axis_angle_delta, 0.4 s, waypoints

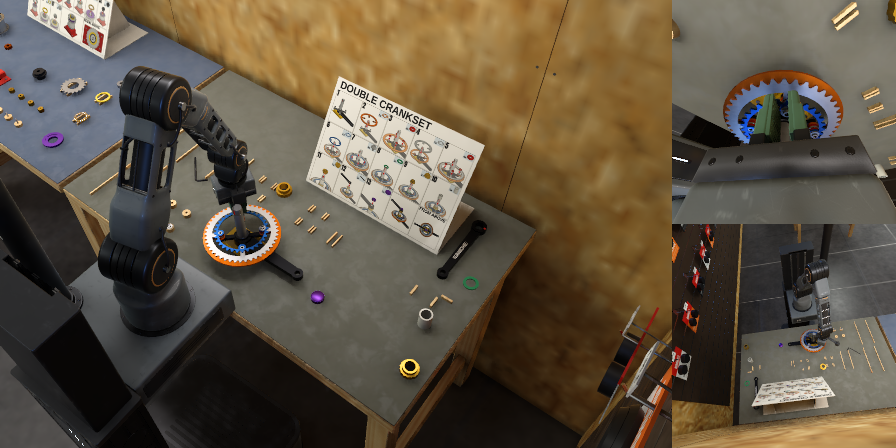R 396 74 77, 0 0 -100, 86 -52 0, 14. Base. Camera -302 -723 1273, 51 36 -78, 58 -82 0

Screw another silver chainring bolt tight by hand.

position: -0.9 0.2 0.0; rotation: 0.00 0.00 1.00 39.7
base: 0.0 0.0 0.0
